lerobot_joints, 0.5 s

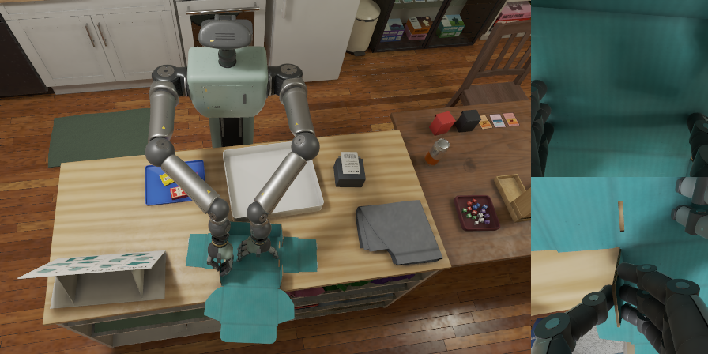R joints 97 5 -111 59 -65 -2 61, 725 -48 64, 36 -2 -93, 9 100 1, 0, tips 0 -10 144, 23 7 146, 0 6 147, -23 6 146. L joints 100 9 -123 64 -61 19 53, 663 96 18, 9 -2 -100, 10 99 -1, 126, tips 0 76 145, 23 -75 146, 0 -74 146, -23 -74 147. Torso joints 683. Base. Camera 1189 30 1584, -49 7 -87, 6 100 4
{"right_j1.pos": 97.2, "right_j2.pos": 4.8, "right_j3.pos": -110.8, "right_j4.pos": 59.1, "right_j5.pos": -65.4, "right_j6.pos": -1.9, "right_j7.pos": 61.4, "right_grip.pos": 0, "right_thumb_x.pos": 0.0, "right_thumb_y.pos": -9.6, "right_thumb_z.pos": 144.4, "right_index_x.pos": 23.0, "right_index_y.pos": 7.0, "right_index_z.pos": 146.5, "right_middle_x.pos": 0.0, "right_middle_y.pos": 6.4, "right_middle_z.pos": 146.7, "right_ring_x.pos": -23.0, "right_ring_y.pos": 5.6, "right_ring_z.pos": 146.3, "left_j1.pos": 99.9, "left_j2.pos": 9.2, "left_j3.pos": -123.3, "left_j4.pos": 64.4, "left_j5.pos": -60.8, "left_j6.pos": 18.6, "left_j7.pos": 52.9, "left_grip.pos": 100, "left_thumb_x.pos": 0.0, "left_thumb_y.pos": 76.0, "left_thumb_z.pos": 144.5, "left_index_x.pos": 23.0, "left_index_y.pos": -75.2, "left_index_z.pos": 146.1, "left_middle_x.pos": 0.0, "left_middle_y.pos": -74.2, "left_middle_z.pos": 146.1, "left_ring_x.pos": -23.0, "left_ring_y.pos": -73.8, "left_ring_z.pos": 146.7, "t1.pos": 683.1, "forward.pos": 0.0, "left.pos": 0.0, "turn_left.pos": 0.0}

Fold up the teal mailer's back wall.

{"right_j1.pos": 97.5, "right_j2.pos": 9.5, "right_j3.pos": -108.2, "right_j4.pos": 73.1, "right_j5.pos": -67.7, "right_j6.pos": -7.9, "right_j7.pos": 69.3, "right_grip.pos": 0, "right_thumb_x.pos": 0.0, "right_thumb_y.pos": 5.8, "right_thumb_z.pos": 136.4, "right_index_x.pos": 23.0, "right_index_y.pos": -0.6, "right_index_z.pos": 143.3, "right_middle_x.pos": 0.0, "right_middle_y.pos": -2.0, "right_middle_z.pos": 143.3, "right_ring_x.pos": -23.0, "right_ring_y.pos": -3.0, "right_ring_z.pos": 142.7, "left_j1.pos": 98.1, "left_j2.pos": 9.0, "left_j3.pos": -124.1, "left_j4.pos": 64.4, "left_j5.pos": -59.5, "left_j6.pos": 16.7, "left_j7.pos": 53.2, "left_grip.pos": 93, "left_thumb_x.pos": 0.0, "left_thumb_y.pos": 51.2, "left_thumb_z.pos": 151.5, "left_index_x.pos": 23.0, "left_index_y.pos": -28.2, "left_index_z.pos": 153.1, "left_middle_x.pos": 0.0, "left_middle_y.pos": -74.0, "left_middle_z.pos": 146.2, "left_ring_x.pos": -23.0, "left_ring_y.pos": -73.0, "left_ring_z.pos": 146.9, "t1.pos": 681.7, "forward.pos": 0.0, "left.pos": 0.0, "turn_left.pos": 0.0}
